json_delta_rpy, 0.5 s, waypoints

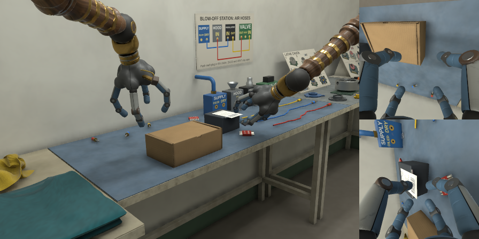R 643 -305 91, 82 2 -58, -43 69 -58, 50, tips 0 -35 179, 35 0 179, 0 35 179, -34 0 179. L 696 154 188, 17 -30 -94, -68 65 -34, 115, tips 0 68 179, 67 -1 179, 0 -66 179, -67 0 179. Base. Camera -164 712 436, 74 -61 -27, -65 -76 -4

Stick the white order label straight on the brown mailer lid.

{"right": {"position": {"x": 39.7, "y": 0.5, "z": -10.0}, "grip": 0.16, "thumb": {"thumb_x": 0.0, "thumb_y": 9.4, "thumb_z": 0.0}, "index": {"index_x": -9.9, "index_y": 0.0, "index_z": 0.1}, "middle": {"middle_x": 0.0, "middle_y": -9.9, "middle_z": 0.1}, "ring": {"ring_x": 8.9, "ring_y": 0.0, "ring_z": 0.1}}, "left": {"position": {"x": -0.5, "y": -0.2, "z": 0.7}, "rotation": {"roll": 0.8, "pitch": 0.3, "yaw": -0.1}, "grip": 0.40, "thumb": {"thumb_x": 0.0, "thumb_y": -21.0, "thumb_z": 0.1}, "index": {"index_x": -19.6, "index_y": 0.6, "index_z": 0.1}, "middle": {"middle_x": 0.0, "middle_y": 19.6, "middle_z": 0.1}, "ring": {"ring_x": 19.6, "ring_y": 0.0, "ring_z": 0.1}}}
